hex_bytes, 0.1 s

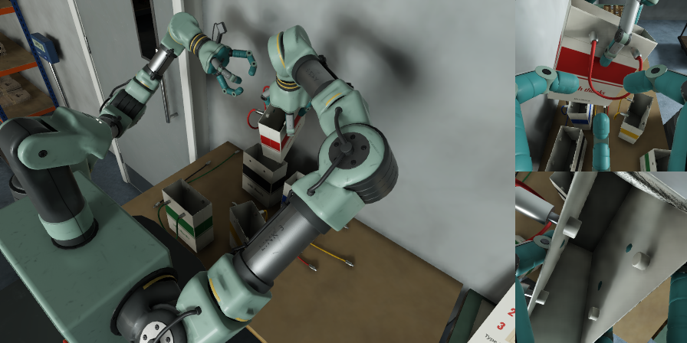R 105 462 707, 11 89 43, 86 13 -49, 64, tips 0 -49 147, 27 21 144, -29 23 146. L -8 419 795, 76 33 -57, -40 -46 -80, 48, tips 0 32 133, 28 -16 132, -28 -16 133. Base. Camera 1801, 4 68 73, 100 -6 0

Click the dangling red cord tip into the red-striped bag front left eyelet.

74B8AA7A47E078C698A7A8008008008008008008008008006B98407F28F86EE918A9B800800800800800800800800800800800800
